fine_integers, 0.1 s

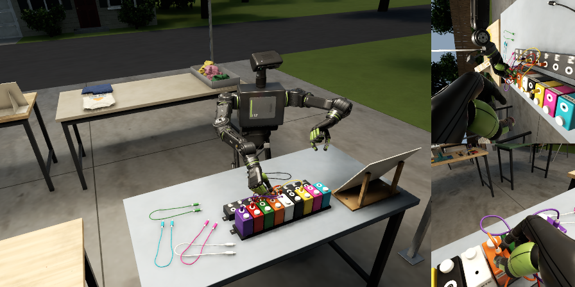R 790 -91 132, 28 60 -75, 90 -43 0, 1, tips 15 36 124, 16 59 126, 7 45 64, -10 43 57, -22 41 52. L 663 151 271, 71 -9 -70, 12 99 0, 13, tips 15 -27 124, 15 -67 125, 6 -44 74, -10 -40 66, -22 -39 60. Base. Camera 1755 -349 935, -87 3 -49, 5 100 -4
78995,-9052,13243,-22162,-14024,-8425,73,1468,3625,12436,1610,5901,12577,671,4495,6371,-983,4256,5708,-2208,4117,5182,66265,15096,27091,1405,23467,-642,1311,1488,-2716,12437,1531,-6666,12528,639,-4390,7370,-969,-3995,6601,-2162,-3905,5959,0,0,0

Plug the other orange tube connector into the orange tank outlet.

78989,-8999,12708,-22157,-14020,-8415,0,1572,4514,12156,1739,5003,12287,669,4497,6387,-1016,4283,5653,-2181,4112,5188,66269,15103,27091,1405,23468,-637,1299,1502,-2724,12438,1486,-6703,12505,631,-4433,7345,-969,-3996,6607,-2120,-3913,5898,-2,-13,-1
